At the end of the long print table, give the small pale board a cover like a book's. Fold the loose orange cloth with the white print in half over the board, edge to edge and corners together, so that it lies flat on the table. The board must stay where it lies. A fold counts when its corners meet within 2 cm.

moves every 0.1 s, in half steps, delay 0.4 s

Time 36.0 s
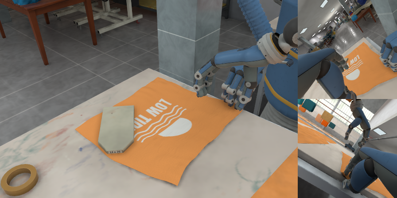C535 R582680492464587465438450439019t527552698i537596700m507599700r478589694e583549582 L552638447478597494579514440100t526488698i537362700m507362700r478361694e686544392

Rm500494499
R504500502t500503500m500499499
Rt500504500
R503502504499500497500t499504500
Rt499504500
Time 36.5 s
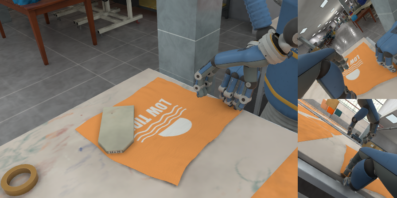C535 R580678490480596481432473432006t527562698i537595700m507593700r478591694e591536588 L552638447479598494579514440100t526488698i537362700m507362700r478361694e686544392

Rt500500499i500497499
Rt501505498i500494498m500497499r500499500
R504500502
Rt500505499i500494499
Rt500505499
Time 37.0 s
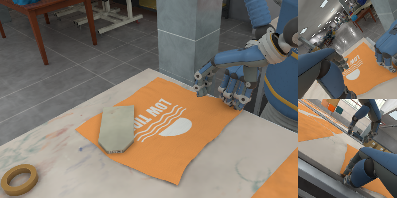C535 R580678490482597483431475432002t526567698i537596700m507593699r478591694e591535589 L552638447478597494579514440100t526488698i537362700m507362700r478361694e686544392

Rt500506498r500499500
Ri500494498m500497499
Rt500508497
Ri500493498r500499500
Rt500509497
Rt500510497i499493498m501497499r500499499
Ri499492497r500498499
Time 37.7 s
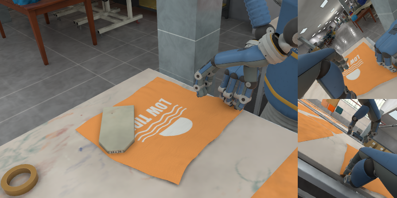C535 R580678490483597482431475432000t527569697i537593700m507592699r478589694e591535589 L552638447479597494579514440100t526488698i537362700m507362700r478361694e686544392

R501494503t501511496
R500486504t501512496m500497499r501500500e502496505
R498478504t501512495i500491497e503490511
R498472504t501513495i500490497m500496498
R493460505503508499500t501513495r499500500
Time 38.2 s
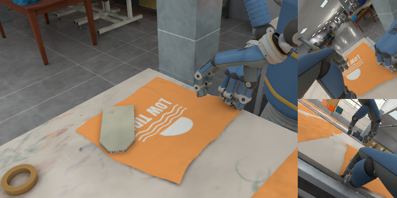C535 R580678490483597482431475432000t527570697i537593700m507591699r478587693e591535589 L552638447478597494579514440100t526488698i537362700m507362700r478361694e686544392

R487448504505516496500t501514495i500489497
R480438503506526492500t501515495
R478432504507530490500t501516494i499488496
R473430504508532489500m500496499r500499500
R468426506508532489500t501517493i499487495m500495498e574446492
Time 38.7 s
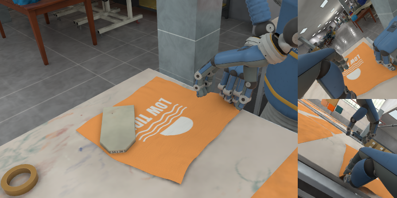C535 R579674491483597484430476433000t528571697i537593700m507590699r478587693e593532591 L552638447479598494579514440100t526488698i537362700m507362700r478361694e686543392

R463422506508532489500t501518493e564454498
R461422505507532488500t502519493r501499500
R460426504507532488500t502519492i500486495
R456432502505532487500t502520492i500485495m501495498r500499500
R454436501505532487500t502521492
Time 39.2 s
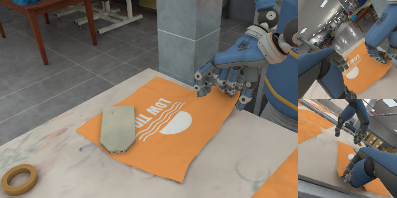C535 R574662492488599492416485447000t527571697i536593700m507590699r478586693e607520590 L552638447479598494579514440100t526488698i537362700m507362700r478361694e686543392

R454440501505532487500i499484495m500495498r500499500
R468454501504524488500t502522491r500498500
R481470501t502523490i499482494m500494497
Rt502524490 L503496504
hold
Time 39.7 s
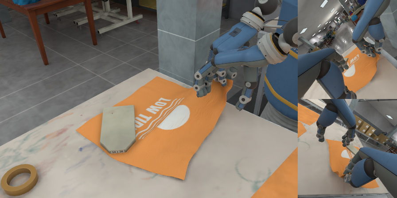C535 R567650493495600498407495464000t528572696i537593700m507589699r478585693e613515593 L552638447479597494579514440100t526488698i537362700m507362700r478361694e686543392

R503496504
hold
hold
hold
hold
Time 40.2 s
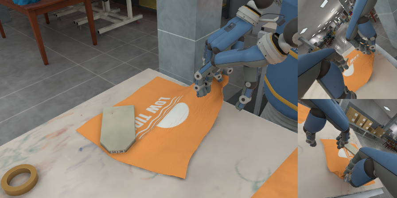C535 R562644492501600500403500474000t528572696i537593700m507588698r478584693e611516594 L552638447478597494579514440100t526488698i537362700m507362700r478361694e686543392

R503498504
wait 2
L509510505512504502500t500494500i500507500m500507500r500507500
L516524504526506502500t500489500i500513500m500512500r500512500
L523538503538506504500i500512500m500512500r500512500
L526544502543506504500t500490500i500511500m500511500r500511500
R501496503502502501500 L526544502545506505500t500491500i500505500m500505500r500505500
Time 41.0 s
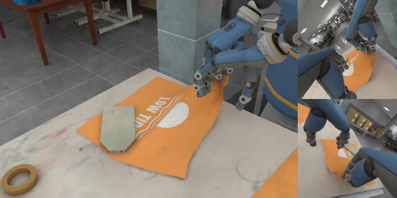C535 R563644493500600500403500474000t528572696i537593700m507588698r478584693e611516594 L552638447478597494579514440100t526488698i537363700m507362700r478362694e686543392

L527544505546506506500t500502500i500501500m500501500r500504500
L526546502546506506500t501495499i500504499m500503499
L527546501546506506500t500498500i500501500m500502500
L527548501545506505500t500494499i500502500e527610478
L526548502545506505500t500488499i500506500m500503500e514588487
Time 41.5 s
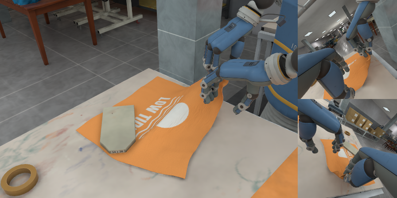C535 R563644493500600500403500474000t528572696i537593700m507588698r478584693e611516594 L556645450476595518575530441068t526473698i537379700m507378700r478377694e691566379

L525548504546506504500t500499500i500500501m499500500e509568491
L523548508546504504500t500503500i500498500m500499500e498556495
L508552524541500503500
L493556544538496502500t500503500
L479560561534492500500e436524502
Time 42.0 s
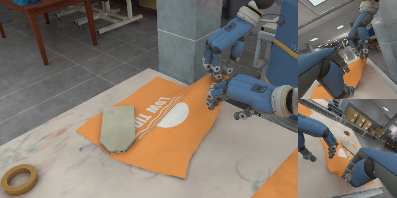C535 R562644493500600500403500475000t528572696i537593700m507588698r478584693e612516594 L560654451475586544571547448061t527468697i537382699m507380699r478379694e698591372

L474560567530492498500e423520505
L468546565522492498500e419512507
R504498502 L463526557
L459510553
L455502551
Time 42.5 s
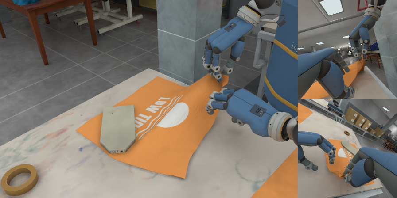C535 R562644493499600500403500475000t528572696i537593700m507588698r478584693e612516594 L560664459473569567570562464065t526470698i537380699m507380699r478379694e695601372

L455498551
L453496550
L454496548
L458496546
L470496536
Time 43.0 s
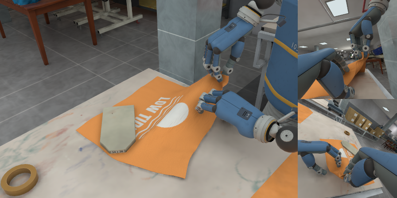C535 R563644493500600500403500475000t528572696i537593700m507588698r478584693e612515593 L554669469472564572571564471065t526471698i537380699m507380699r478379694e682602373

hold
hold
hold
hold
hold
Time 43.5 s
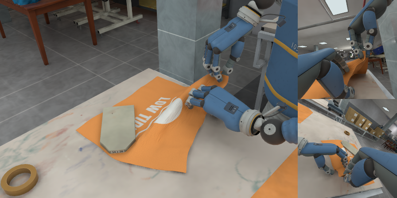C535 R562644493500600500403500475000t528572696i537593700m507588698r478584693e612515593 L544669477472564571571564471065t526471698i537380699m507380699r478379694e671603376

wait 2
L501496503
hold
L503496504502500501500t500507500i500493500m500493500r500493500
L505492507507498499500t500516500i500484500m500484500r500484500
L508490511511496497500t500516500i500484500m500484500r500484500
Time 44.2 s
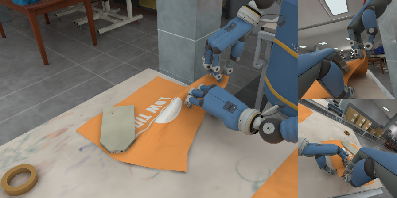C535 R562644493500600500403500475000t528572696i537593700m507588698r478584693e612515593 L544669478471564571571564471065t526471698i537380699m507380699r478379694e670603376

L511488513516496495500i500489500
L513490514517496493500t500507500i500494500
L512490515519496494500t500506500
L508488520518494496500
L494490529t500501500
L479492536507496499500t500499500
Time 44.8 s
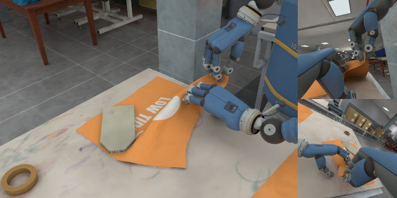C535 R563644493500600500403500475000t528572697i537593700m507588698r478584693e612515593 L545668479471561574572564475095t526485698i537364699m507363699r478362694e671605376

L468496544503496499500t500498500
L462496546500496500500
L462496546500494500500i501500500
L462494546501494503500
L463496544501494503500
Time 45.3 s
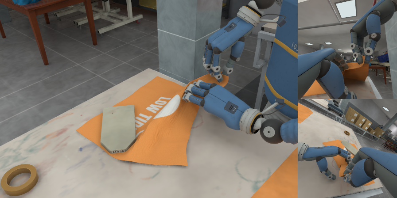C535 R563644493500600500403500475000t528572697i537593700m507588698r478584693e612515593 L545666483470554579575564484102t526490698i537361699m507362699r478362694e671610376

L464494538500492504500i500500501
L467488519495490509500
L472482501490486515500
L474478484488484519500
R503498504 L475478478485482519500i499500499
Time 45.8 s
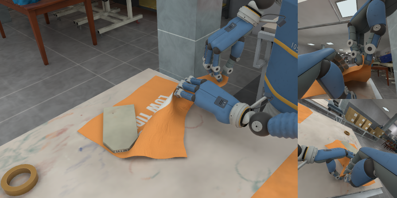C535 R562644493500600500403500475000t528572697i537593700m507589698r478584693e612515593 L537666491468554578575565486101t526489698i538362699m507362699r478362694e664614378

R506502505499498502500 L476478476484482521500
R508508506 L478478477486484522500
R510512507498496504500 L480480474487484520500
R510512507 L483482476490486519500
R507510508 L488486480492490516500e518556509
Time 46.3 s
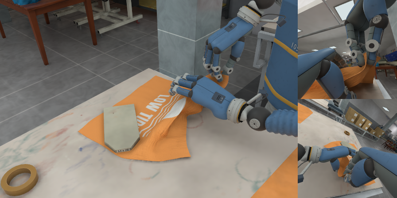C535 R563644493500600500403500475000t528572696i537593700m507588698r478584693e612515593 L529663491456555571570570488100t526488698i537362700m507362699r478362694e665622379

R507506508499498502500 L492490485493492512500e522570514
R506504505 L493492487494494511500e522582518
R506504505 L494492486495492509500
R508506506499498502500 L492490485493492512500
R510508507 L491488479493488514500
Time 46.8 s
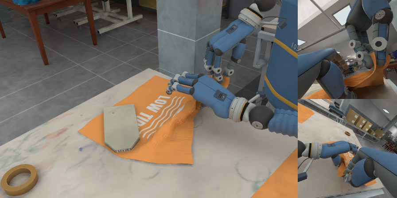C535 R564647494498600499404498473000t528572696i537593700m507588698r478584693e613514593 L525660485444555562562577488100t526488698i537362699m507362699r478362694e669631379

R510510507500496504500 L489486474491488518500
R511512508 L486486470491486518500
R511514508500496504500 L484488462490484519500
R511514508 L485490465489488517500
R511514508498496504500 L485492465488488514500
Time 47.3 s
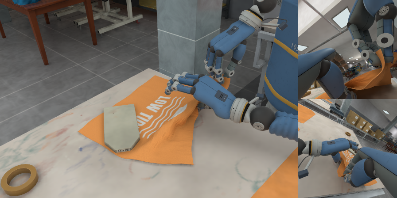C535 R565649494497600499404497472000t527572696i537593700m507588698r478584693e613514592 L523659481438553557557581487100t526488698i537362699m507362699r478362694e674646383

R511512508 L484492467489490512500
R511512508498496504500 L485492468489490512500
R511514510 L484492467489492512500
R511514510500498504500 L484494467487492511500e497506505
R511514510500498504500 L484494467487492511500e496508507
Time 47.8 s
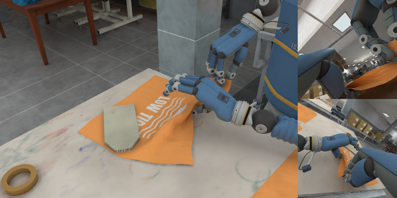C535 R566652495494600498405494469000t527572696i537593700m507588698r478584693e615514591 L519657473428550548549586485100t526488698i537362699m507362699r478362694e679659388

R510510507 L487496473489492508500e498512508
R506506505499498502500 Le499510506
L497496494
hold
hold
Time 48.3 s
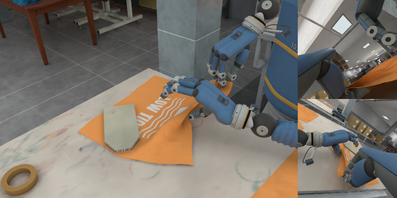C535 R568655497492600497406492467000t527572696i537593700m507588698r478584693e616513589 L515657466422548540544588481100t526488698i537362699m507362699r478362694e679660389

hold
R504496502
hold
hold
R504496502
hold
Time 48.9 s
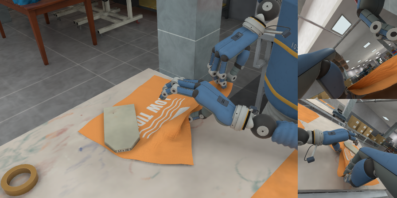C535 R568656497492600497406491466000t527572696i537593700m507588698r478584693e616514589 L514657464420547538543588480100t526488698i537362699m507362699r478362694e679662390

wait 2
L499502497498502499500t500494500i500506500m500505500r500505500
R502496501 L496506491496502500500t500487500i500513500m500512500r500512500
L491508486494502499500t500487500i500513500m500512500r500512500
R500496500 L490508484493502496500t500489500i500512500m500512500r500512500e482458482
L488504485493502496500t500491500i500512500m500512500r500512500e481456481
R502498501 L488502485493502496500t500491500i500512500m500512500r500512500
R503498499 L488504485493502496500t500491500i500510500m500510500r500505500
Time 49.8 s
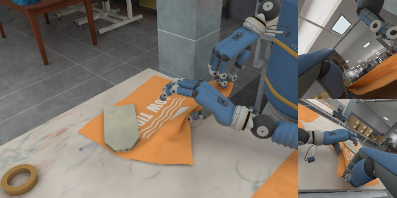C535 R569655497492600497406491466000t527572696i537593700m507588698r478584693e616513589 L514657464421548537543588479089t527483698i537368699m507368700r478367694e679661389

L489502483493502496500t500491500i500504500m500505500r500505500
R503496499 L489502483493502496500t500499500m500501500r500507500
L489504483493502496500t500491498i500507499m500504499r500509500
R502496501 L490504481493502496500t499501500i501500500m499500500r500501500
R500496500 L490504481493500496500t500493499i500503499m500502499r500502500
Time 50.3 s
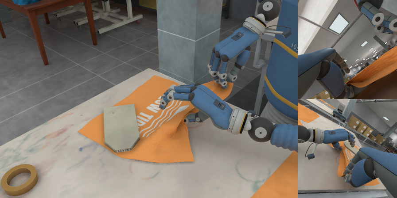C535 R569655496492600497406491466000t527572696i537593700m507588698r478584693e616514588 L511659460422551537544586474054t527467698i537388700m507387700r478385694e676653385

L491502479494500495500t499501501i500497501m500499501r500496500
L491504479494500495500t500497500i500502500m500501500r500504500
R502498501 L491502479494500495500t500493499i500505500m500503500
L491504477494498495500t499501500i500499500m500499500r500498500
R503498499 L491502477494498495500t499504501m500499500
